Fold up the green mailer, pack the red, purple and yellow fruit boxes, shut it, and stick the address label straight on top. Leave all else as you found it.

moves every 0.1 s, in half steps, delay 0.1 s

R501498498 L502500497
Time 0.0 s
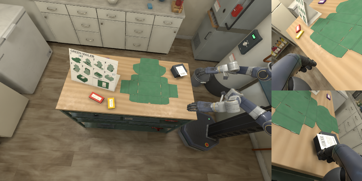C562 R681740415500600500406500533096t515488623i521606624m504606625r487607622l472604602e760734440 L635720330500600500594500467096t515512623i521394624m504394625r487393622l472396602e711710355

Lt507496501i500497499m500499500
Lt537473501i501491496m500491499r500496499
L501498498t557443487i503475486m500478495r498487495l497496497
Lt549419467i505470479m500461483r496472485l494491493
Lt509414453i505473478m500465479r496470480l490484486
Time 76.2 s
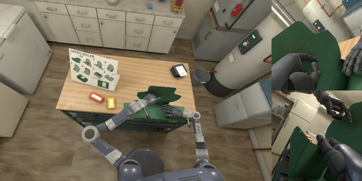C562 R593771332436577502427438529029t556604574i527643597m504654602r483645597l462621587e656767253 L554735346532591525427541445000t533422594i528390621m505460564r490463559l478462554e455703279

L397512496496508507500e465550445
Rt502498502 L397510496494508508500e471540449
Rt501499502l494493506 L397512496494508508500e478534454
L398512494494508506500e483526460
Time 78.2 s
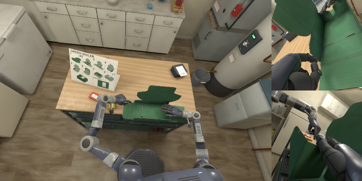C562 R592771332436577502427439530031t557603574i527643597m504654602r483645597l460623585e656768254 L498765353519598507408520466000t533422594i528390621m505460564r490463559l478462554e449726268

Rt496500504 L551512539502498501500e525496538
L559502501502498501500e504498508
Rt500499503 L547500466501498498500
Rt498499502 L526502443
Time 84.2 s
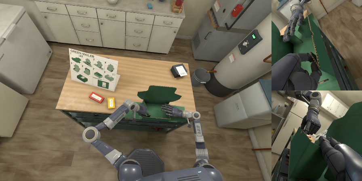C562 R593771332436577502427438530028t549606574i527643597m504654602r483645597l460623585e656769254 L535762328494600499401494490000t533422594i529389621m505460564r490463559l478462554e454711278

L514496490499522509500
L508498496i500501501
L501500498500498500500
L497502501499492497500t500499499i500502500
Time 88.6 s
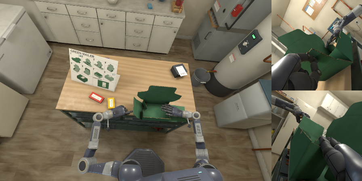C562 R593771332436577502427438530028t549606574i527643597m504654602r483645597l461621586e656768253 L506755331553576537422561486000t533422594i528392621m505460564r490463559l478462554e446744237

L533486522536502497500
L545484523531496497500i501498500
L559484523527488496500
Rt501498501 L568484524525484495500i501497499e526536501
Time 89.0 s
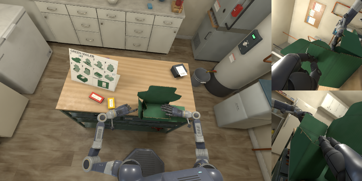C562 R593771332436577502427438530028t550606574i527643597m504654602r483645597l461621586e656768253 L514751336553563556423564501000t533422594i529391622m505460564r490463559l478462554e451752239

Rt502498501 L553488518518486495500i500498499
Rl497492508 L523494508
Rt503499502
Rt502499502l497492508
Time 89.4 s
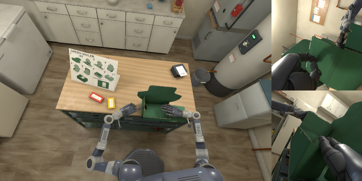C562 R593771332436577502427438530028t549605574i527643597m504654602r483645597l460622586e656768254 L522748340550556566425566502000t533422594i529390621m505460564r490463559l478462554e455757239

Rl498493507
Rt500499501l498493507
Rt500499501
Rt500499501 L501502498i500499500
Rl497493507
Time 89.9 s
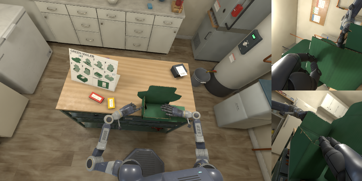C562 R593771332436577502427438530028t549606574i527643597m504654602r483645597l461623585e656768253 L522748340550556566425566502000t533422594i529390621m505460564r490463559l478462554e455757239

Rt500500501
L503500499
Rl497493507
Rt502499501
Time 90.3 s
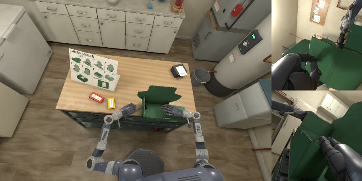C562 R593771332436577502427438530027t549606575i527643597m504654602r483645597l461623585e656768253 L522749340550556566425566502000t533422594i528389621m505460564r490463559l478462554e455757239

Rt502498501 Lt500501501i501500500
Rt503498501 Lt499510512i499501501m500501507r500501502
Lt496531526i496503502m500496531r500503517l502505507
Rt502499501 Lt490567530i494506503m499473553r498484551l501500533
Lt487571518i495505502m499441550r497450559l497472552
Lt487552505i497502501m499446528r497434540l492433539
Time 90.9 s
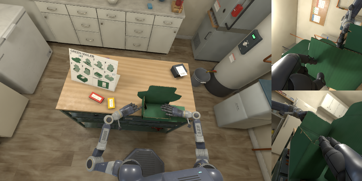C562 R593771332436577502427438530028t550606574i527643597m504654602r483645597l461623585e656768253 L522749340550556566425566502014t529453621i524392623m505456598r490466582l480468566e455757239

Lt491531496m500467507r499452512l494435514
Lm500482500r500479500l499466497
Rl496492508 Li499499499r500489499l500488495
Lm500494499r500492499l500495497
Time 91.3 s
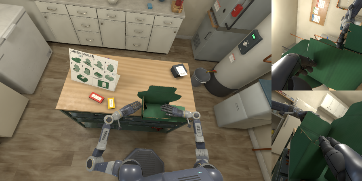C562 R593771332436577502427438530028t550606574i527643597m504654602r483645597l461623585e656768253 L522749340550556566425566502096t516509624i521395625m504400626r487401623l472401605e455757239

Lt500494501i500505501m500506499r500505499l500505502
L508498503t500489501i501510500m500512499r500510499l500510505
Rt502499501 L514496504t500486501m500512500r500511500l500512504
L514494504503498499500t500488500i500506498m500513500r500512500l499505502
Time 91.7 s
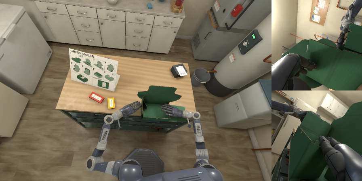C562 R593771332436577502427438530028t549606574i527643597m504654602r483645597l460624584e656768253 L522748340550556566425566502088t515505624i521403627m504401625r487402622l473406607e455757239

Rl497491509 L512494503t500489500i500508499m500512500r500511500l500505501
Rt502498501 L514494504t500494500i500503500m500502500r500506500l500501500
Rt503498501 L514496504501498498500t501481499i500510500m500505500r500503500l500502500
Rt504498501 L514496504t502469495i500516499m500508499
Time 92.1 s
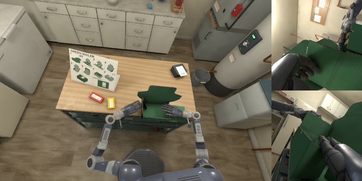C562 R593771332436577502427438530028t550606574i527643597m504654602r483645597l460623585e656768253 L525747341550555567425566502062t515492625i521414625m504414625r487415622l473414610e456757240

Rl497491509 L514496504503498499500t501472495i500516499m500511499l500501500
Rt502498501 L515494503t499514501i500494501m500499501
Rt501499501 L514494504i500488501m500494501
Rt501499501l497491508 L514494504503498499500m500493501
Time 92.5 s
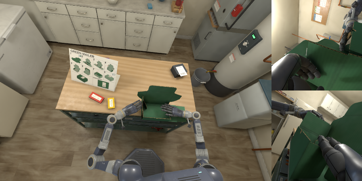C562 R593771332436577502427438530028t552605574i527643597m504654602r483645597l460623585e656768253 L528746341550553569426567502028t516468622i521427625m504422625r487416622l472414609e457758241

Rt502499502 L518498502i500494499m500498500e499498504
Rt500499502l497491508 L533504501
L543510500i501495500m500501500
Rl497492508 L547516498501500503500
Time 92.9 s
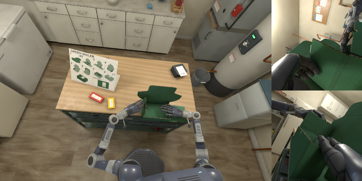C562 R593771332436577502427438530028t551605574i527643597m504654602r483645597l460622586e656768253 L531746342549552570426567502057t515490625i520419625m504416625r487416622l472414609e457758243

L547520498500500507500i501494500
Rt501499501l498492508 L542524499499500512500e492486519
Rl498492508 L536524500500500514500e486476522
L527522499501500520500e477460528
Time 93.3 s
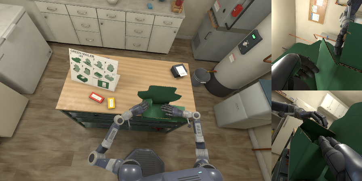C562 R593771332436577502427438530028t550605575i527643597m504654602r483645597l460623585e656768253 L540749342547554570423564502059t515490625i520414625m504417625r487416622l472414609e457757246

L522518500501500524500i502500501e467440535
Rl498492508 L516514501499500531500e461418544
L512510501499500533500i501502501e464398550
L512510501501500534500t500498500i500501500e472386553
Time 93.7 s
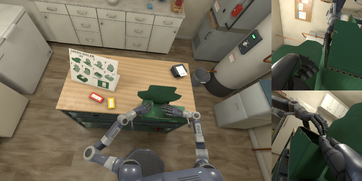C562 R593771332436577503427438530028t549605574i527643597m504654602r483645597l460623585e656768253 L544753342536562570413549502060t515490625i521413625m504417625r487416622l472414609e450745254

L512512501501502534500t500493500i500503500m500502500e485386555
L510514499501502534500t500490499i500504499
L510516499501500534500t500492500i500503500r500505500l500504500
L511516498501500534500i500503500m500502500r500507500l500506500
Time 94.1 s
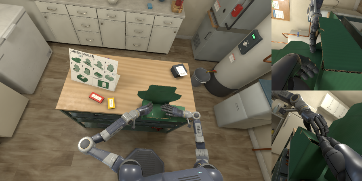C562 R593771332436577503427438530028t550605574i527643597m504654602r483645597l460623585e656768253 L545756342520568570403525503055t514488624i521416625m504418625r487416622l472414609e447721265

L510514499500500529500t502497500i501501501
L509508501499500516500t503497500i501499500
Lt503498500
Lm500499500
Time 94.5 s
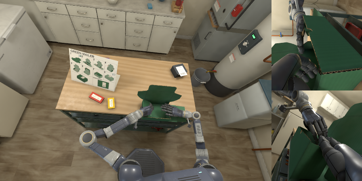C562 R593771332436577503427438530028t550605574i527643597m504654602r483645597l460623585e656768253 L546758342506570571400505502055t513489624i520418626m504420625r487423622l472420609e450713272

Lt502497500i500499500
L502506501500500500500t503492499i500501500m500501499
Rt501500500 L499508502499500504500t503479497i500508500m500505499
L496512502499500509500t504466492i500515498m500508498
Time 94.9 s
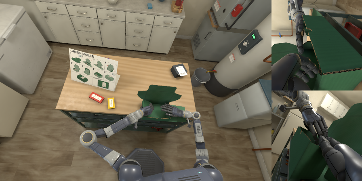C562 R593771332436577503427438530028t550605574i527643597m504654602r483645597l460623585e656768253 L546758342505570571400505503055t514489624i520417625m504419625r487423622l472420609e450713272

L497514505499500512500t505462489i500519497m500509498
Rt501499501 L499514504499500512500t506466491
L503514502499500509500t507466489i500517497m500509499r500507500l500507500e508488513
Rl499492508 L506514502499502509500t507469489i500515497m500508499r500508500l500509500e509492511
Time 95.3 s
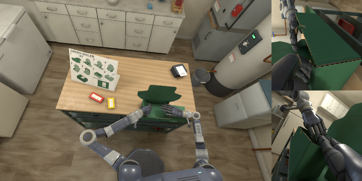C562 R592771332436577503427438530028t550606574i527643597m504654602r483645597l460623585e656768253 L543760343498570571400496502029t513474622i520429624m504429623r487423622l472420609e451710273

L508518503498502511500t506470489i500514497m500508499r500508500l500509500e510498514
L507518504498500511500t505475490i500513496m500507499r500507500l500507500
Rl500492508 L503516502498500511500t505478492m500506500r500506500l500506500
L503518502498502511500t506478492i500509498m500505500r500505500l500505500
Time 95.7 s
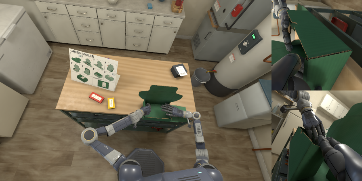C562 R593771332436576503428438530028t551605574i527643597m504654602r483645597l459623585e656768253 L542762343493569572401488502006t512461619i520441622m504439622r487432622l472431609e452708276

Rl500492508 L499522504498502511500t506477490i500511497m500504499r500504500l500504500
L498524506498500511500t506475489m500505499r500504500l500503500
Lt507474488i500512496m500505499l500503500
Rt500499501 L496524507r500502500
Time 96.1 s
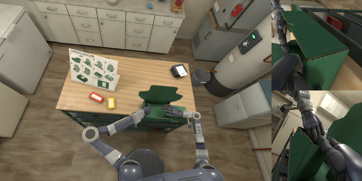C562 R593771332435576503428438530028t551605574i527643597m504654602r483645597l460622586e656768253 L542762343489568572402481502004t512461621i520441623m504442622r487438622l472437609e454706277

Rl500493508
hold
Rl501492508
Rt501499501
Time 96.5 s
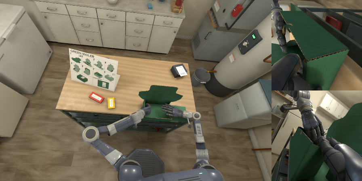C562 R593771332435576503428438530028t549605574i527643597m504654602r483645597l460624584e656768253 L542762343488568573402480502004t512461621i520441623m504442623r488440622l472439609e454706278

hold
Rt502499501
Rl499492508 L496524507496498499500
L493522507495500489500
Rt501500501 L491522506494500479500
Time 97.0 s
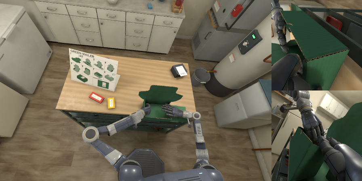C562 R593771332435576503428438531028t550605574i527643597m504654602r483645597l461622586e656768253 L542762343490568573402482502004t512461621i520441623m504442623r488440622l472439609e454706277

Rl499493508 L490520508495498475500
L490520508495498475500
Rt499499501l499492508 L491518506494500477500r500505498
Rt500499501l500493508 L493518507496500478500
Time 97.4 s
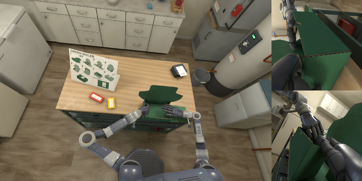C562 R593771332435576503428438530028t552605575i527643597m504654602r483645597l460624584e656768253 L541762343503570572400501503003t511458620i520440623m504440624r487439622l472439609e449711271

L493516507496498481500
Rt499500501l499492508 L493514507497498483500m501508497l501502499e491524482
Rt498500501l499490510 L494514508497498491500e495518489
L494514508e498510496
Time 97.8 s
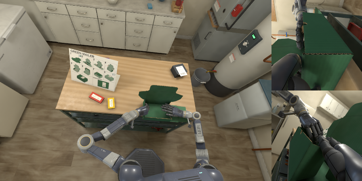C562 R593771332435576503428438530028t551605575i527643597m504654602r483645597l461624584e656768253 L541762343513569571401515504003t511458620i521441623m504439624r487437623l472437609e447715267

Rt498500500 Le500506500
hold
Rt499500500
Rt500500501
hold
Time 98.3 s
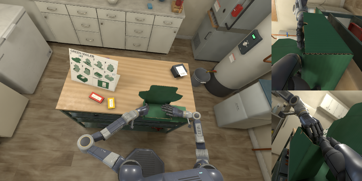C562 R593771332435576503428438530028t549606574i527643597m504654602r483645597l460622585e656768253 L541762343513569571401515504003t511458620i521441623m505439624r487437623l472437609e447715266

L494514508497498501500t506484494i500507498m500505498r501506498l501502500
L496516507498498511500t501496499i500502500m500501500r500501500l500501500
Rt500499501 L498516506498498521500t500501500i500499500m500499500r500499500l500499500
L500518507499498523500t500503500i500498500m500498500r500497500l500497500
L500514507499498523500m500498500
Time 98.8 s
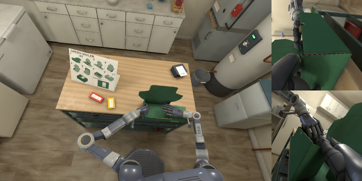C562 R593771332435576503428438530028t550606574i527643597m504654602r483645597l460622585e656768253 L541763343507570571400507504005t510459621i521439624m505438625r487437623l471437609e448710269

Rt499500501 L502504504499498523500
Rt498500501 L503502499501498524500l500499500
Rl498493507 L503504499502500523500i500501499
L502504501501500520500
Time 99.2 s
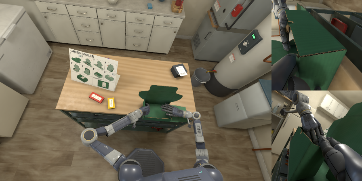C562 R593771332435576503428438530028t551605574i527643597m504654602r483645597l461623585e656768253 L541765344494570571401489503010t510461620i521437624m505436625r487434623l472434609e452707275

hold
L500500500
L500500500500500500500
Li500502500
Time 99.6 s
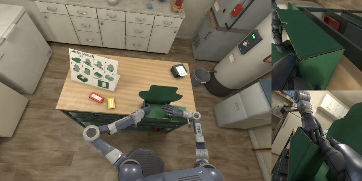C562 R593771332435576503428438530028t550606574i527643597m504654602r483645597l460623585e656768253 L541765344488569571402480502010t510462620i521437623m505436625r487434623l472434609e454705278

Lt505505504i500494502m499504501r500508499l501506500
hold
Lt504503503m500504500r500507499l501506500
Rt499500502 Lt501498500m500499499r501506500l500506500
Lt500496500r501501500l500506500
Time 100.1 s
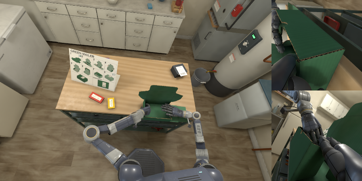C562 R593771332435576503428438530028t550606574i527643597m504654602r483645597l460623585e656768253 L541765344488569571402480503017t515466624i521431625m504438626r487441622l472440609e454705278

Lt500496500l500506500
Rt498499501 Lt500497500r500500499
Lt500496500
Rt500499501 Lt500496500
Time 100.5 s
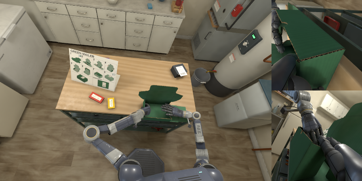C562 R593771332435576503428438530028t551606575i527643597m504654602r483645597l460623585e656768253 L541765344488569571402480503013t515462624i521431625m504436625r488441622l472446610e454705278

Rt504498501 Lt500496500
Lt501492497i500505499m500502499r500498500l501490499
Rl499492508 Lt502479490i500512497m501506498
Lt504468482i499518494m501510496r500499499
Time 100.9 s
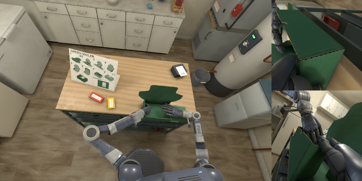C562 R593771332436576502428438530028t551605574i527643597m504654602r483645597l460623585e656768253 L541765344488569571402480503010t515459624i521432625m504436625r487440622l472445610e454705278

Rt501499501 L503500499500500500500t504473485i499514495r500501499
Rt500499501l498492508 L504500498t504472484i499515495m500510496r501504498l500501500
Rt499500501 Li500515495r501506498l500501500
Lt504471484m500510496r501505498
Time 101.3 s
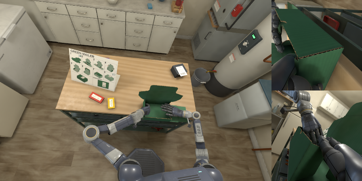C562 R593771332436576502428438530029t551605574i527643597m504654602r483645597l460623585e656768253 L541765344487569571402479502004t516455623i520436624m504438624r487439621l473437609e454705278

Li500515495r500504499l500501500
hold
Rl499492509
L503500499499500497500e497494498
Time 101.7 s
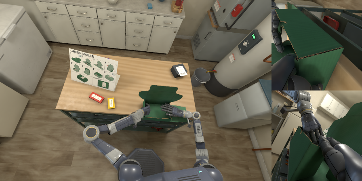C562 R593771332436576503428438530028t551605574i527643597m504654602r483645597l460623585e656768253 L541765344487569571402479502003t516456623i521436624m503438624r487440621l473438609e454705278

L501498498499500487500
Rl499491509 L498498499499500476500
L497496498500500471500
L496496499499500473500
